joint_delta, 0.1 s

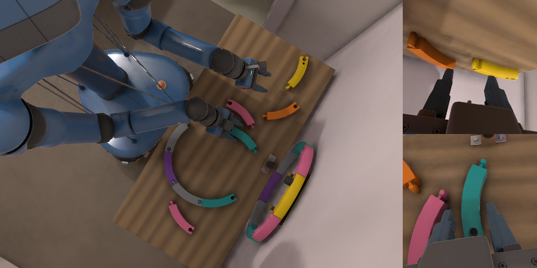R joints -48 10 94 -24 -69 36, 503 130 43, 65 15 -75, 23 -97 0, 47. L joints 10 -14 125 -11 -67 -165, 478 325 83, 65 30 -70, -41 91 0, 47. Torso joints 657. Base. Camera 461 -7 1462, -3 4 -100, 79 61 0

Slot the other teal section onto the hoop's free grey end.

R500496480496523511500 B500500500
